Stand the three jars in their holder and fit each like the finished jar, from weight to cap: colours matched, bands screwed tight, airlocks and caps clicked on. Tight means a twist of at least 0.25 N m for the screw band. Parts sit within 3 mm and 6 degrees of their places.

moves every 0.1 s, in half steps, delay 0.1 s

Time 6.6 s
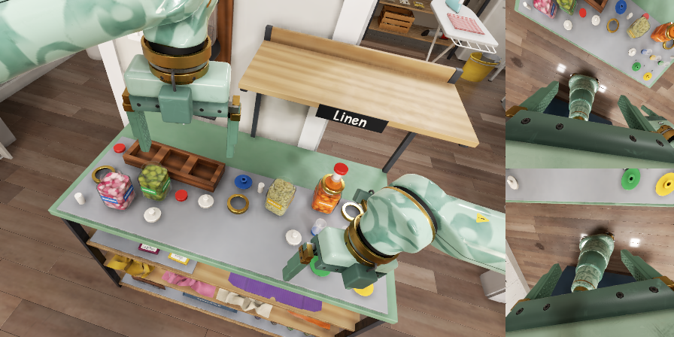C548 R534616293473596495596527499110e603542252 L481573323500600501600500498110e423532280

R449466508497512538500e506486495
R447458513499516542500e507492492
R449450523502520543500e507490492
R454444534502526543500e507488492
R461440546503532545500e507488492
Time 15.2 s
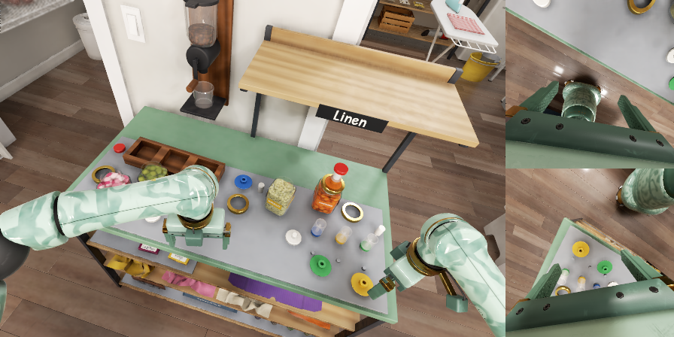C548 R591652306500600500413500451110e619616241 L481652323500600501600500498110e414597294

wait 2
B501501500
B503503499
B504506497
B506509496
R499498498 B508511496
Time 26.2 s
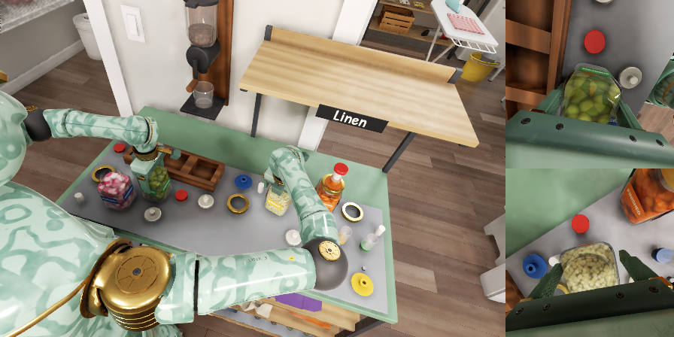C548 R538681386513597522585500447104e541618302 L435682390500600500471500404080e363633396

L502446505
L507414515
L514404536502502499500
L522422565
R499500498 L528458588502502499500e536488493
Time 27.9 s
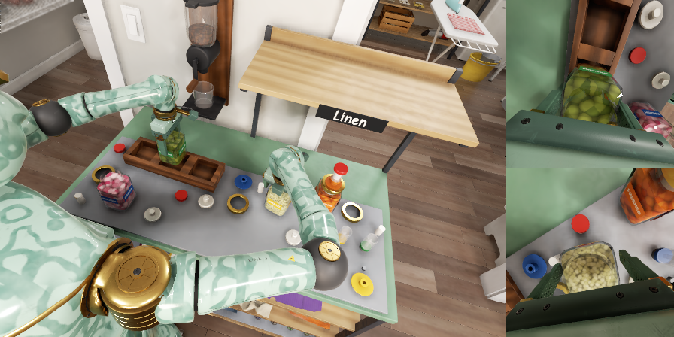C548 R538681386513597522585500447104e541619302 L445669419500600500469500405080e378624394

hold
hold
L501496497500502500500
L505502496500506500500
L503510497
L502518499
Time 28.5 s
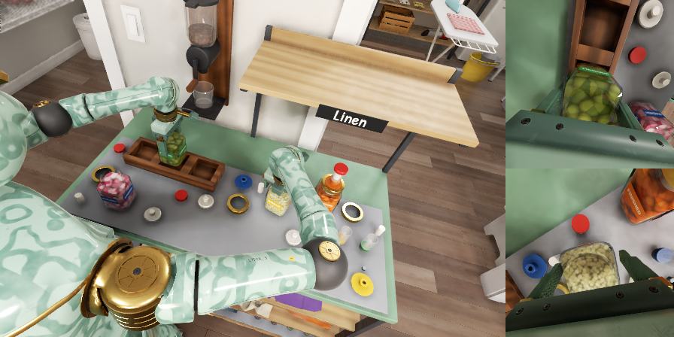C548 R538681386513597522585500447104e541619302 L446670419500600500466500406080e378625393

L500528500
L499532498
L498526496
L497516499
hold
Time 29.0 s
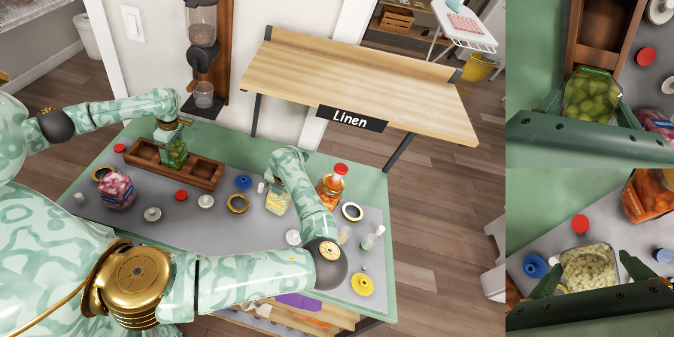C548 R538682386513597522585500447104e541619302 L446679419500600500466500406080e378630392

L499498498
hold
hold
L499494498
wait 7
R499498498500500500460 L499498498500500500512
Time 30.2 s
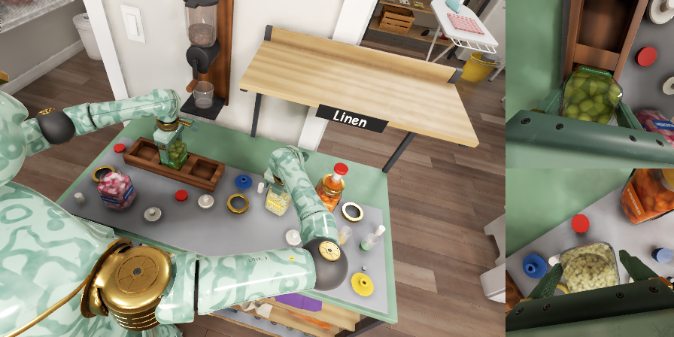C548 R538681386513597522585500447104e541619302 L446679419500600500467500406080e378630392

R499498498500500500460
R499498498500500500460
R499498498500500500490
R499496498500500500490 L499490498
R499482498500500500490 L499452498
R492462497 L496416495500494500500
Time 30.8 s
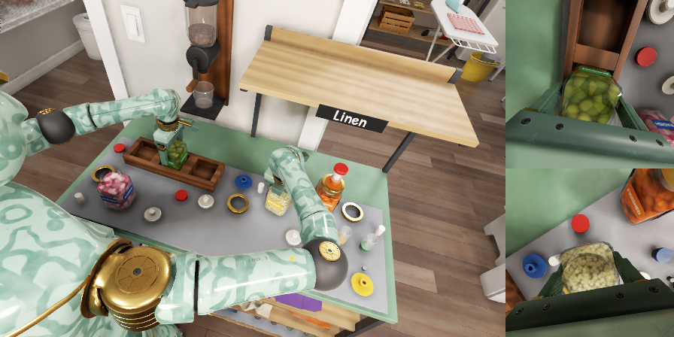C548 R538681386513597522585500447080e541619302 L446678419500600500467500406092e378630392

R465436496500496500500 L486402484500470500500
R436420494502492499500 L475410469500444500500
R412430504502490499500 L460432450500434500500
R402450515500490500500 L447454431497432499500
R398468531500490500500 L440476424497432499500
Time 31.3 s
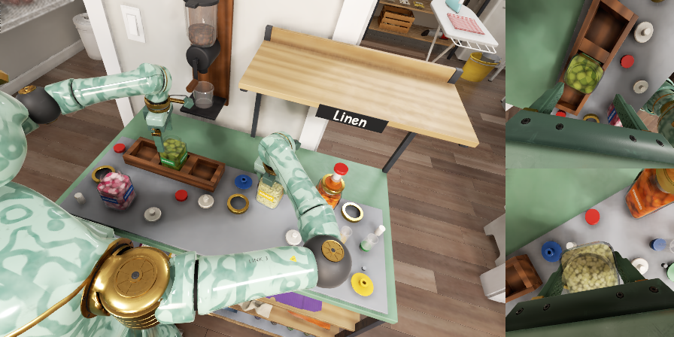C548 R527668385513597522587500451080e541615303 L441657413500600501500501400092e371615397

R397476539502490499500 L436490421496432502506
R397486544502490499500 L435500419496432502500
R400492547501490502500e464486582 L437506419496430500507
R404496550501490502500e458488582 L437514419496432500500
R405498551500490500500e453494580 L438518420498432501500
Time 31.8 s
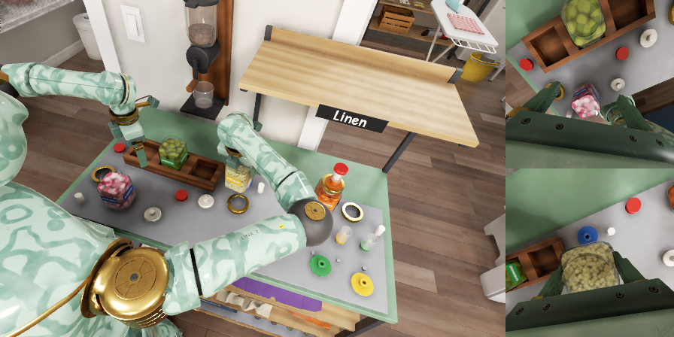C548 R500664396511597523591500459080e534612322 L424654392500600501560500420104e352603399

R405504551502490499500e447500578 L441524421498432501500
R411506551502490499500e443502574 L442528425497436499500
R425506547500492500500e448504560 L453532438496446500500
R443504539501494502500e457504546 L466530454496456502500
R470500520503496501500e479502521 L481518473498476501500
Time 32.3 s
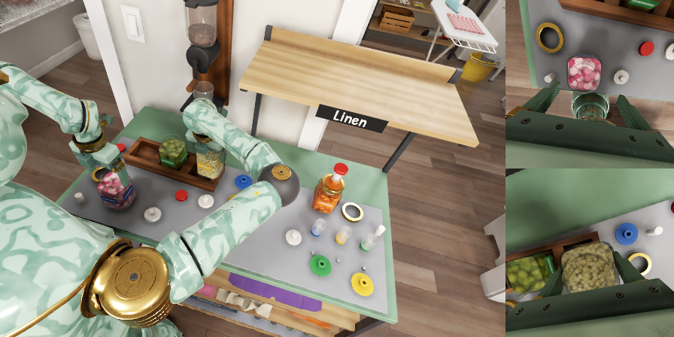C548 R476667410509597524594499467080e520612342 L409661373501600501594500466104e341597398

R492494506e491500509
R499492498e500498500
Re500498500
hold
hold
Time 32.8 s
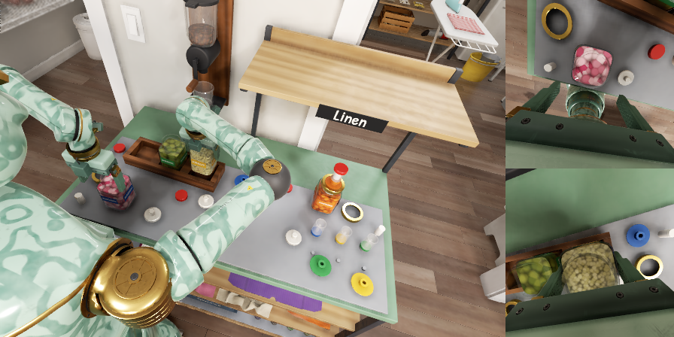C548 R472668413508597525595500469080e517613345 L406663370500600500597500476104e340597398

R497498497500498500500 L495522509
R495504498500496500500 L495546522
R496512500500496500500 L499562531
R497518499 L504568533501500502500
R499526498 L504560529e501554506
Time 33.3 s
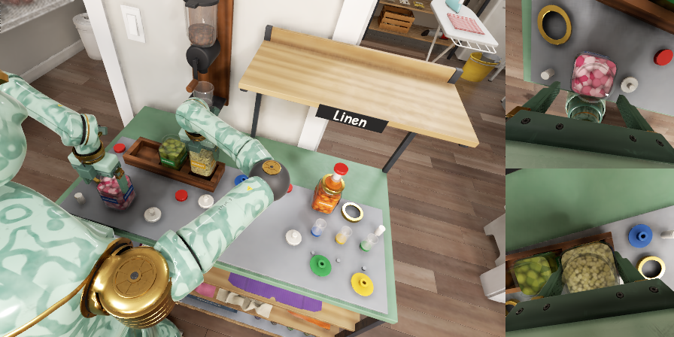C548 R472670413507597525596500471080e517614345 L406672375500600499597500476104e339604399

R499532498 L504544523
R499528498 L501524513
R499516498
hold
R499498498
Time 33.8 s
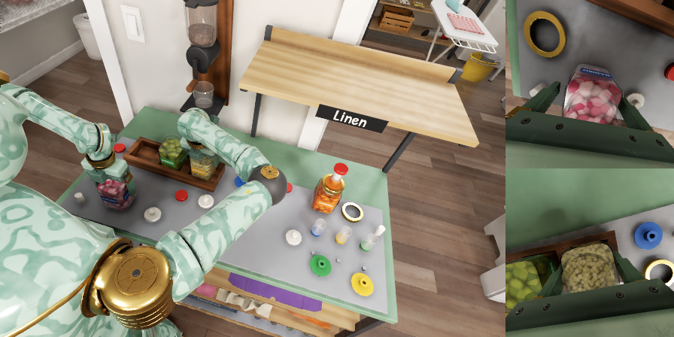C548 R472678413507597525596500471080e517619346 L407682380499600500597500476104e339613400

hold
hold
R499494498
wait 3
R499498498500500500512 L499498498500500500460
L499498498500500500460
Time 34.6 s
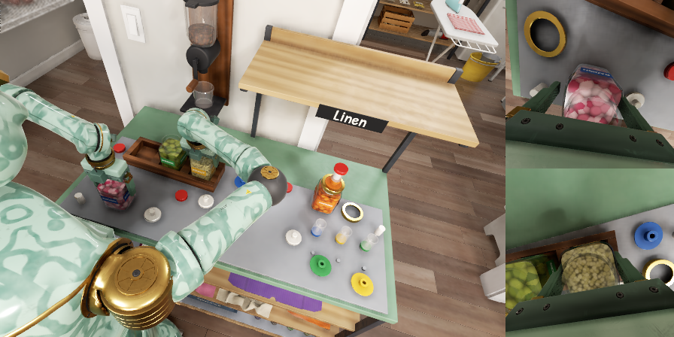C548 R472678413507597525596500471080e517619346 L407682380500600500597500476103e339613400

L499500498500500500460
L499500498500500500490
R500484500 L499494498501500497490
R499444498 L499480498501500497490
R505410491 L502458505499512498500
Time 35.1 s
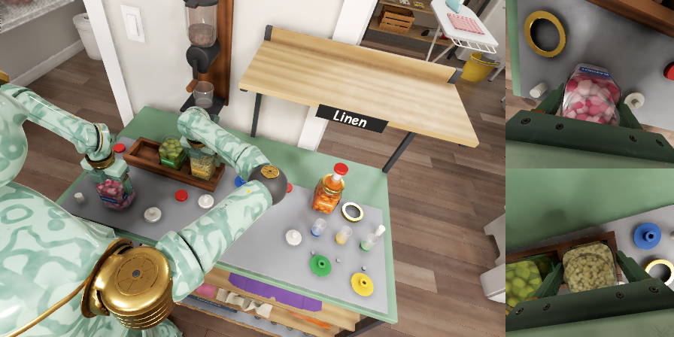C548 R472676413507597525596500471092e517619346 L407682379500600500597500476080e339613400

R523398479 L505436522500540500500
R545410463 L510426542502564499500
R570440445 L514440561502574499500
R587474430 L518458575502574499500
R595500424497498499500 L519474581503574501500e511528504
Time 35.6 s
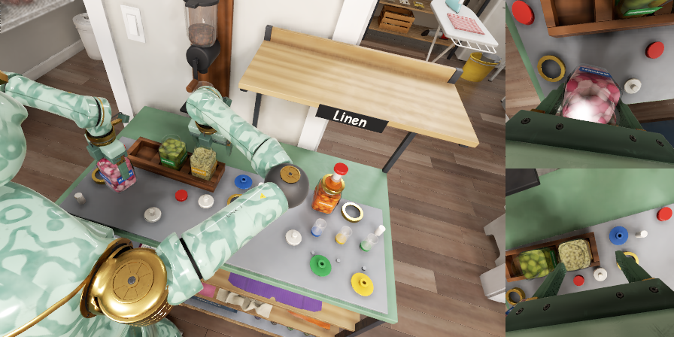C548 R483654404507596526596500471092e525606337 L410668390500600499575499434080e337607399

R597514424497498499474 L518482584503574501500e520534504
R595524424 L516490585502574499500e523532503
R595530424500500500466 L516492585502574499500
R594536425 L517496582502574499500
R592542426497500499500 L518502580502572499500
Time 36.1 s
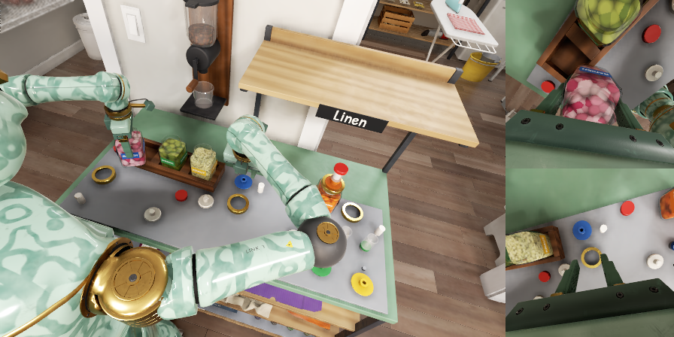C548 R509660385507596526596500472040e539611309 L415666413500600499514499401080e343616400

R590544427 L516508574502566499500
R588544428 L511508559503554501500
R588546428 L504502529503528501500
R585548431500498500500
R581550435 L499494498502500499500
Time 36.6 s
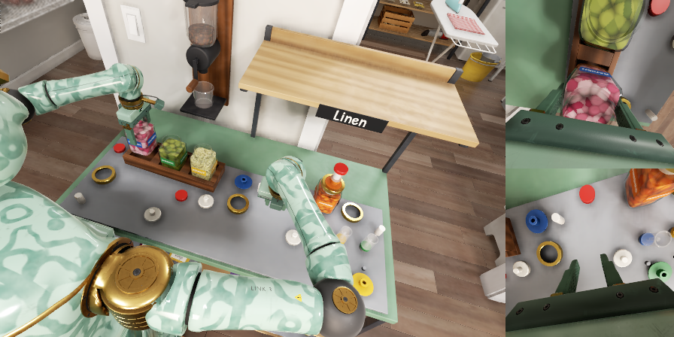C548 R533673366507597525596500472040e542616282 L418668428500600499469499405080e352622400

R571548442
R556544453499500498500
R538534468
R517516484
R504504494
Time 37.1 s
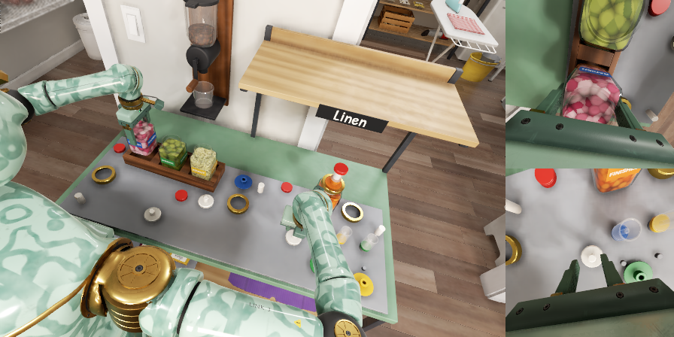C548 R548684354507597524596500473040e540615269 L418668428500600500470500405080e352623400

hold
hold
R499516503 L503500501500504500500
R500534504 L503510501
R501536502 L503518501500502500500
R500528500502500499500 L500520500502502499500
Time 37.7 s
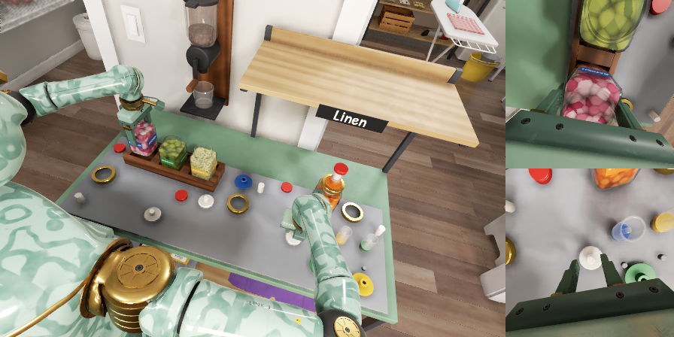C548 R548688354507597524596500473040e540616270 L419670428500600500468500405080e352624399

R499514498 L499526498
L497534499
L499528498
R499498498 L499516498
L499504498
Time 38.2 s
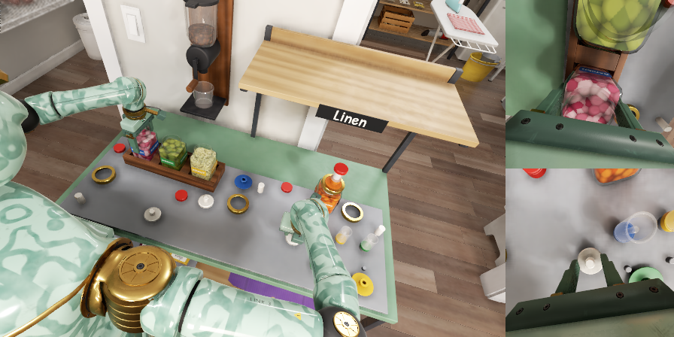C548 R549692355507597525596500473040e540617271 L419679428500600500467500406080e352630399

hold
hold
L500494500
hold
hold
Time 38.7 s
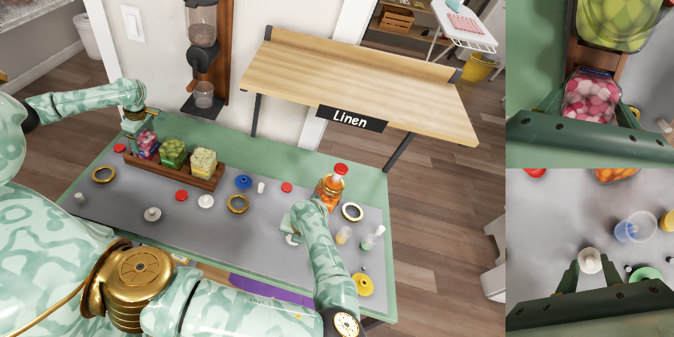C548 R549692354507597525596500473040e540617271 L419679428500600500467500406080e353630399

hold
L499494498
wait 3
R499500498500500500460 L499494498500500500512
L499498498
hold
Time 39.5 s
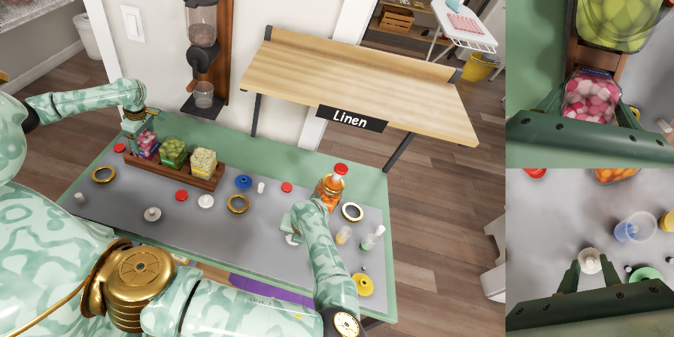C548 R549692354507597525596500473022e540617271 L419679428500600500467500406092e352629399

hold
R500498500
R500488500 L499474498
R500474500 L499436498
R478456514 L503406488500488500500
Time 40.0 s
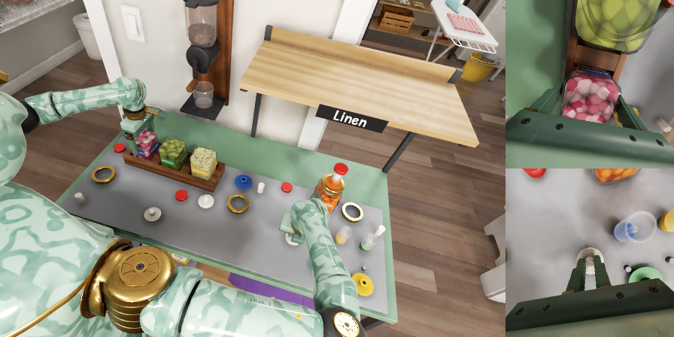C548 R549691355507597525596500473016e540616271 L419677428500600500467500406092e352628399

R446440537500502500500 L509396472500472500500
R421434557 L518416446499460498500
R409436567 L528456415499456498500
R405442571500502500500 L532494396498456501500
R402446570 L534522390498456501474
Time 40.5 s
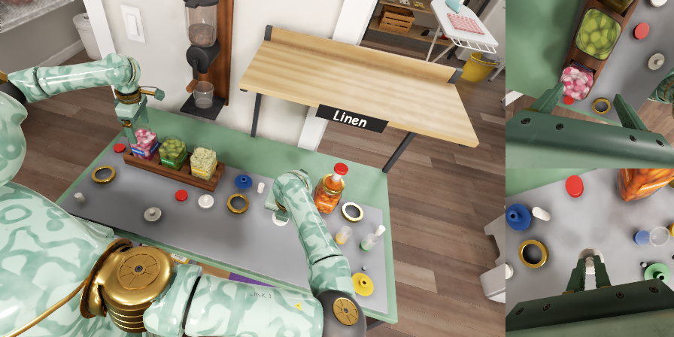C548 R534677365508597525596499472017e541617280 L422656417501600501493501400092e352612400

R403446572e496490603 L533540393497456499500
R401448573501502502500 L533550398497458499469
R401450573 L532558400497458499500
R400454571 L531564403497456499500
R400456571 L529566408497458499500e547526492
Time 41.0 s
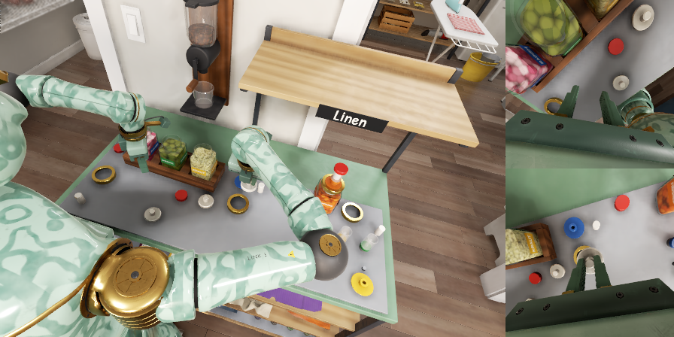C548 R507663385508597524596500470017e539614308 L431667389500600501533501405040e358610399

R399458574500502500500 L527564413500460500500e551530491
R399462574 L523560428499466498500
R402470570 L516554447499472498500
R415488560503500501500 L509536467499482498500
R435508546
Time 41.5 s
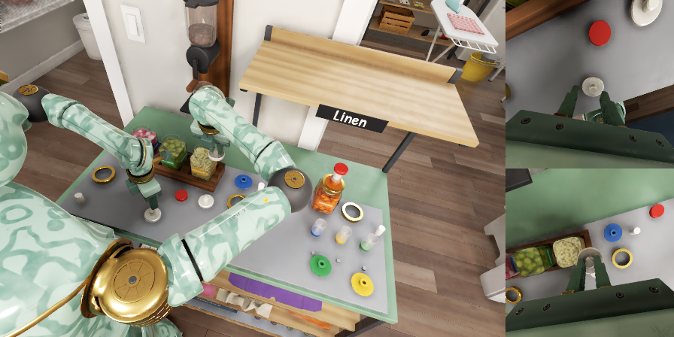C548 R481653405508597523595499469017e524606337 L437684369500600500563500422040e371617397

R462514528
L500498500500500500500
R500502500
hold
hold
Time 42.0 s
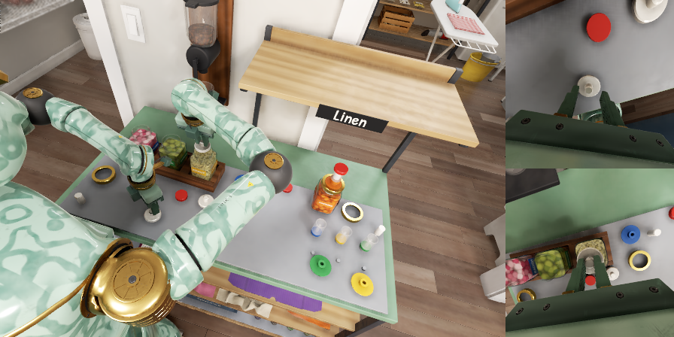C548 R471654411508597524595500469017e517607345 L437685367500600500565500424040e372618396

hold
R500508500 L495516498
R500518500 L491532495
R500536500 L494534496
R500548500 L497528499
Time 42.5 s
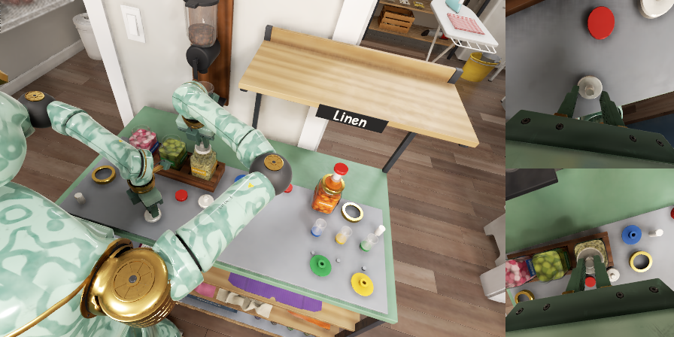C548 R471657412508597524595500469017e517608345 L436690366500600500565500424040e371620396

R502542499 L499516498
R499526498
R499512498
hold
hold
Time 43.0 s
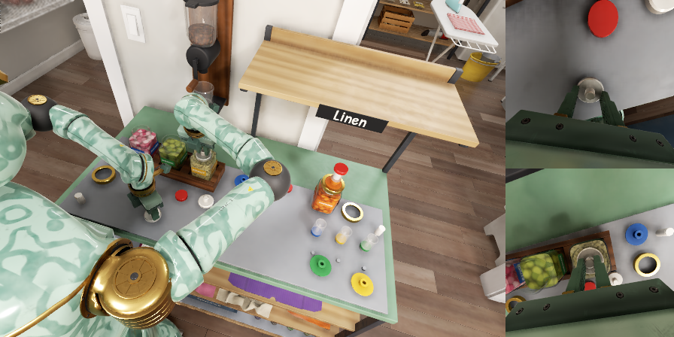C548 R471665412508597525595500469017e517614345 L436693366500600500565500424040e371623396

R499500498500502500500
hold
R500498500500498500500
hold
hold
hold
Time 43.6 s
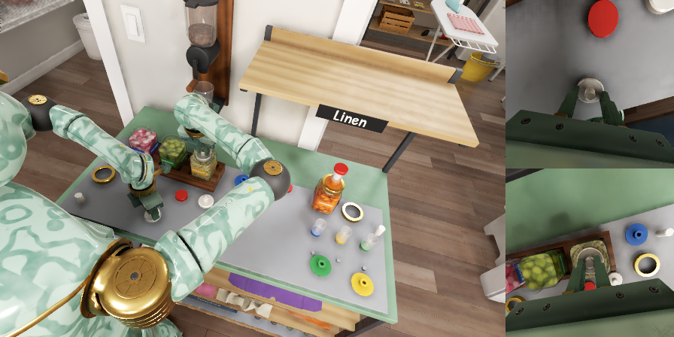C548 R472665412508597524595500470017e517613345 L436693366500600500565500424040e371623396

R499500498500500500510 L500500500500500500460
R499500498500500500508
hold
hold
L499498498
R499484498500502500500 L499488498
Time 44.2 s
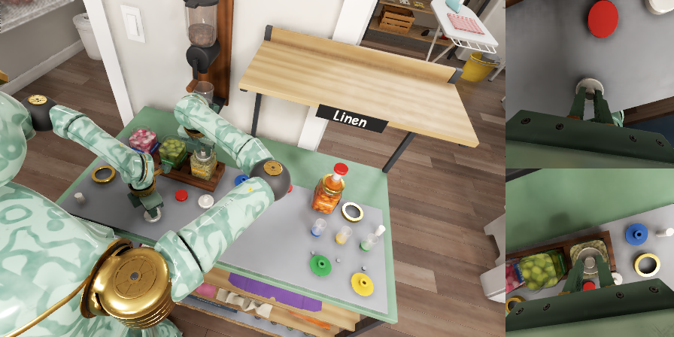C548 R472666412508597524595500470025e517614345 L436693366500600500565500424017e371623396

R499464498 L500472500
R526462475498500501500 L502440505500492500500
R564476443496498502500 L503408512500484500500
R590492422495496502500 L508394532500478500500
R598504416492496501500 L512396556498474501500
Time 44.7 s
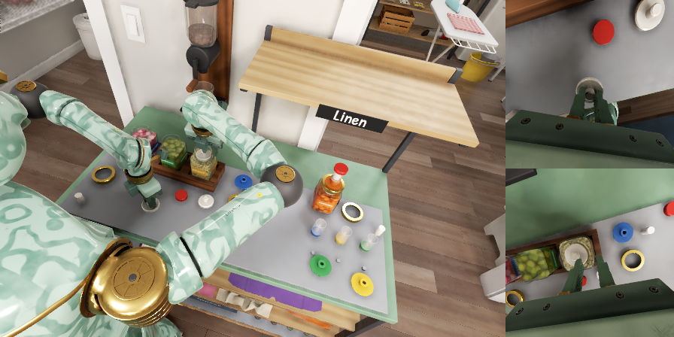C548 R480659404507597523595500470025e523610339 L437678369501600500571500430017e371613397

R598512416490496502500 L514410579498474501500
R597516417490496502510 L516426594500474500500e494466496
R598516415492496501500 L519442606502474499500
R598518415492498501518 L518458613502474499500
R598520415492498501500 L518472613502476499500
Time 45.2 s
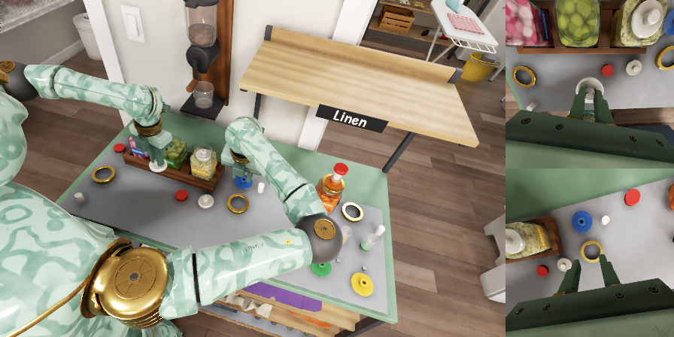C548 R507662382504598517596500474045e538613312 L441658393500600499586500449016e368600396

R598522416489496500500 L517484611502476499500
R598522416489496500500 L515494596502478499500
R598524415492496501500 L512504576503482501500
R596526415492498501500 L507508545503490501500
R595526418492498501500 L501504517
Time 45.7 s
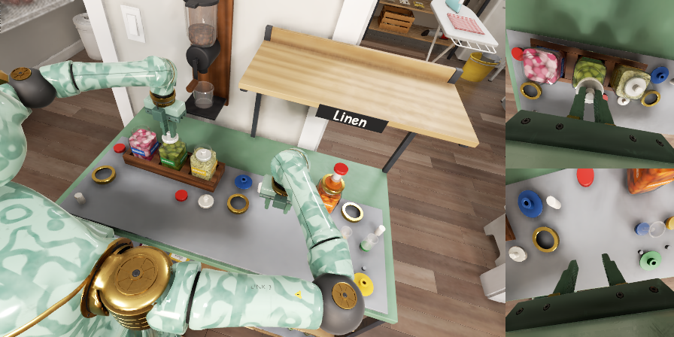C548 R533669360502599510597500477045e542615284 L446655418500600499594500467016e377601393

R593528419491496500500
R593532419491496500500 L500500500
R590538422494496501500
R584544427494498501500
R566546442493498499500
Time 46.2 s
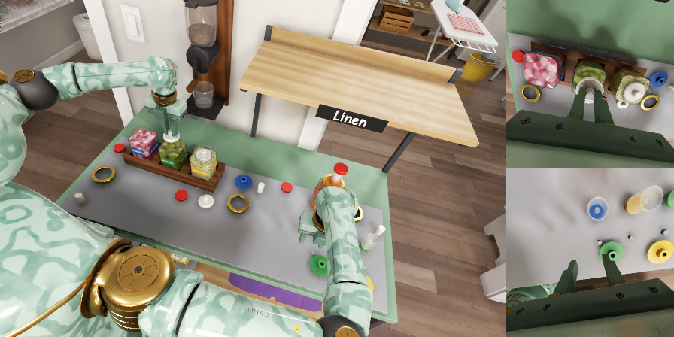C548 R558678339500600503598501480045e539615268 L446656419500600500594500467016e378602393

R546548460495498498500
R525534478497498499500
R509514491
hold
hold
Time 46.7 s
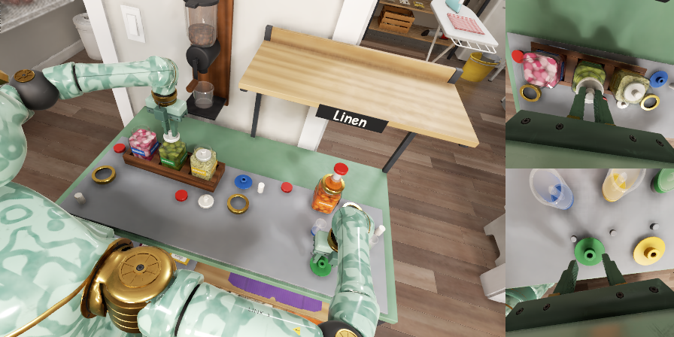C548 R567687331500600500598500482045e539615266 L446656419500600500594500467016e378602393

hold
R499516503 L497506499
R502532504 L496518500
R501534502 L496536502
R500528500 L498548501
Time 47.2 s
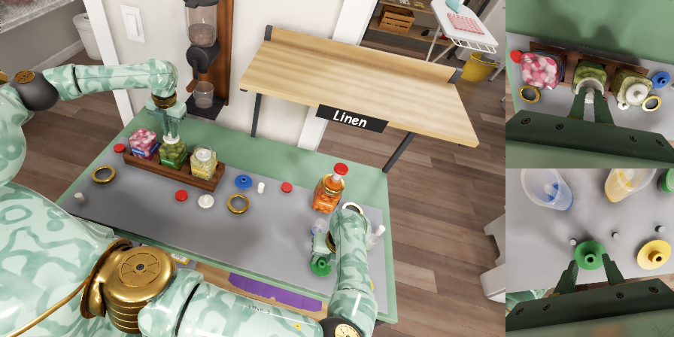C548 R567691332500600500598500482045e539615267 L446659419500600500594500467016e378603393

R500514500 L499540498
R499504498 L499526498
L499512498
L499504498
hold
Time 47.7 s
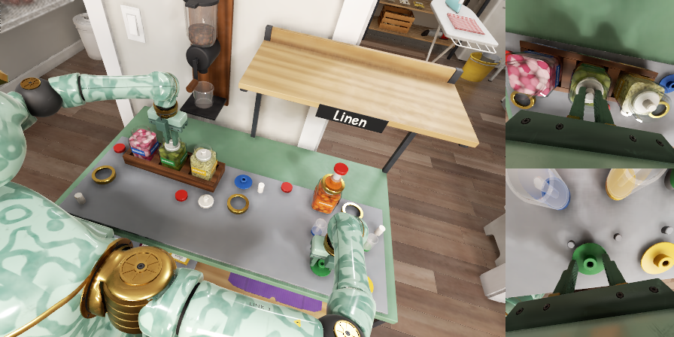C548 R567694332500600500598500481045e539616268 L446667419500600500594500467016e378608394

hold
hold
L497502499
hold
hold
L500498500
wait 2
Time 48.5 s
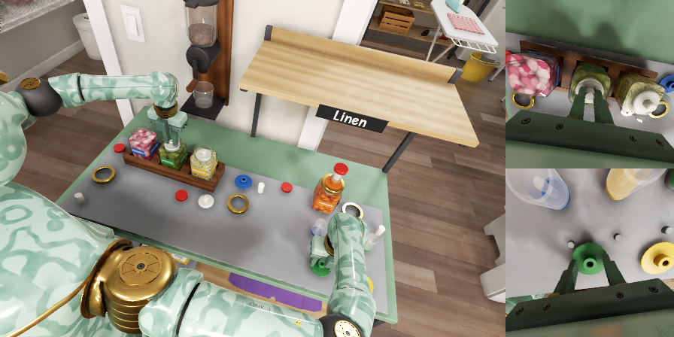C548 R567694332500600500598500481045e539616268 L446667419500600500594500467016e378608394

hold
R500498500500500500460 L499500498500500500510
R500498500500500500460 L499500498500500500508
R500500500500500500464
hold
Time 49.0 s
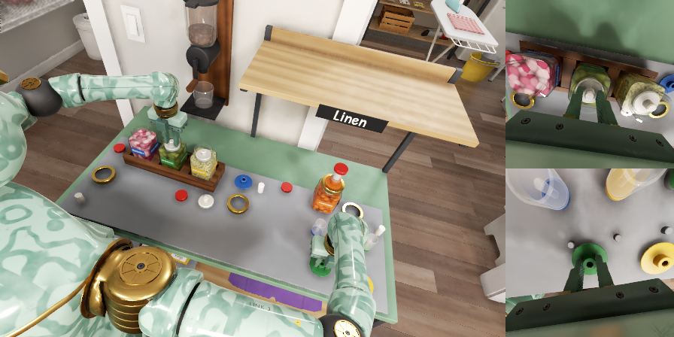C548 R567694332500600500598500481022e539616268 L446667419500600500594500467024e378609394

R497498499 L498498501
R497488499 L497484499
R498472501 L497464497
R473460519 L467456491502484499500
R438454543500502500500 L425458479502464499500
R414452563500504500500 L393480471499452498500
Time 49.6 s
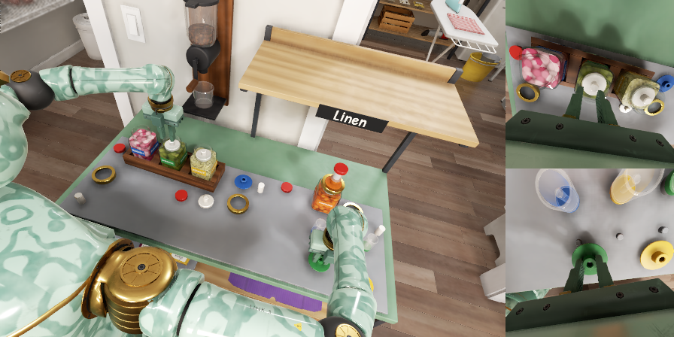C548 R563688335500600500598500481022e539615268 L441660418500600501597500475024e374604395

R405454571 L380506466497450499500
R404458574501502502500 L381528464496450502500
R403458572501504502500 L382540465496448502535
R401460568 L385550468498448501500
R398460565498502501500e505500575 L389560468498448501540
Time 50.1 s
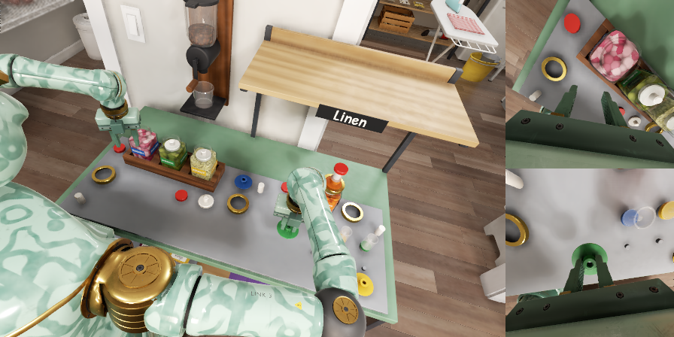C548 R538676354500600500598500478022e541617279 L410664410501600501598499522058e341598398

R394462563499504503500 L402572472498450501534
R394462563501504502500 L414584475498452501500
R394466561 L439582481498458501500
R393466559500502500500 L465572490498466501500
R394466561500504500500 L485548496498480501500
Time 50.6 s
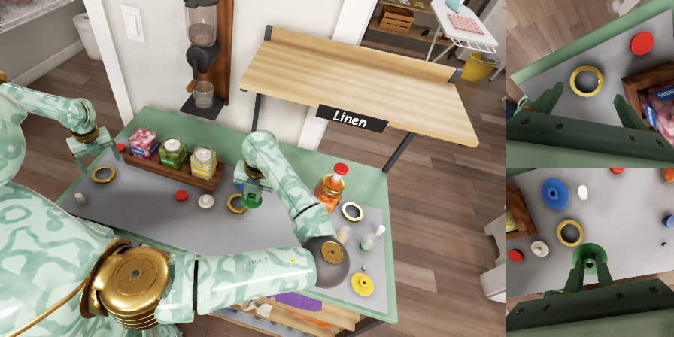C548 R509666371500600500597500476022e541616302 L388685404500600500579500561093e320605394

R394466563501504502500
R394468563
R395470564501502502500
R398474570501504502500
R400478575 L500500500
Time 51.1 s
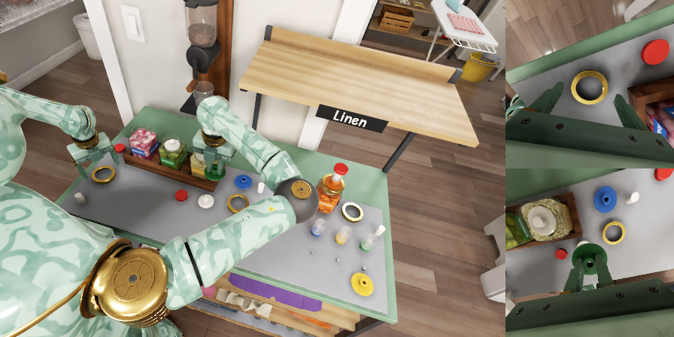C548 R481658388500600499596499473022e529610331 L387689403500600500576500565093e319608395

R402482579503504501500
R405486582
R410492582503502501500
R414498582503502501500
R427502572503502501500
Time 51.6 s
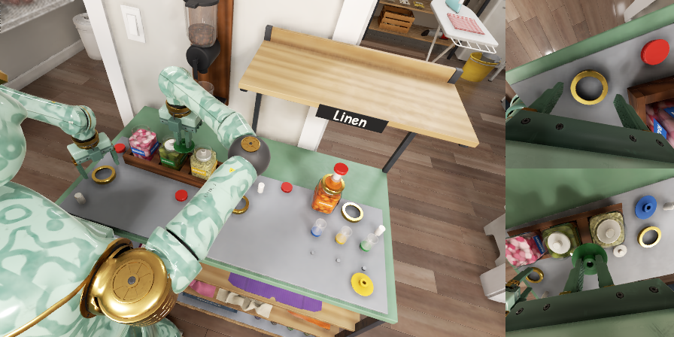C548 R455654410500600499595499470022e505605354 L387689403500600500576500565093e319608395

R442506557503502501500
R465506533
R486502513
R501500502
hold
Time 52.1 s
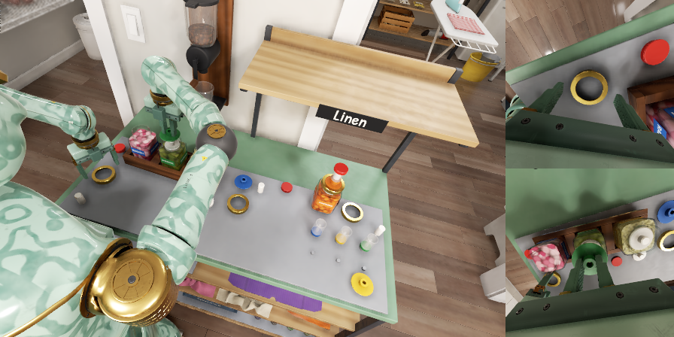C548 R443655420500600500595500469022e487606362 L387689403500600500576500565093e319608395

hold
hold
R502510499517502494500 L499518498
R503522497532498488500 L498536496502500499500
R502522495524476489500 L498536496
